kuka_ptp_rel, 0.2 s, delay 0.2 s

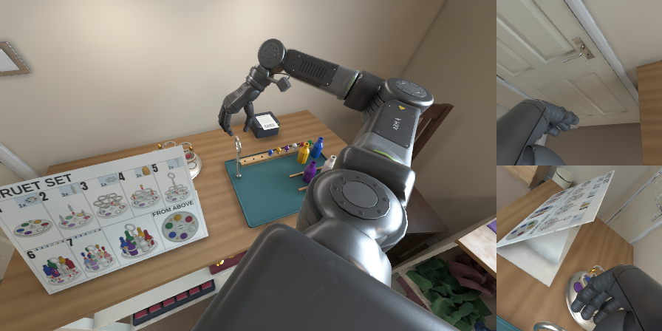R joints 89 95 -79 101 121 -74 -53, 356 -447 243, 0 0 -100, 56 83 0, 33, tips 15 23 124, 21 71 125, 4 71 125, -13 72 122, -27 74 109. L joints 97 29 -46 78 56 -108 33, 566 209 459, 0 0 -100, -100 0 0, 96, tips 15 12 123, 21 -106 124, 4 -106 125, -13 -107 122, -28 -104 102. Torso joints 312. Base. Head -54 46. Camera 51 -67 603, 39 -56 -73, -81 -59 2

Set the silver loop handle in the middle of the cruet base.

R: PTP_REL {A1 -1.52, A2 0.40, A3 -1.38, A4 0.48, A5 0.08, A6 2.53, A7 -1.43}
